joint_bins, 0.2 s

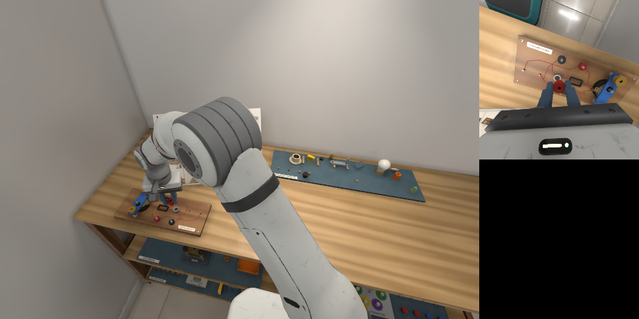R joints -59 41 92 -1 47 -144, 367 503 96, 1 -1 -100, -40 92 -1, 23. Torso joints 556. Base. Camera 3 169 730, 69 16 -71, 23 -97 0

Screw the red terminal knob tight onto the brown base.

116 137 117 127 130 102 1 128 128 128 128
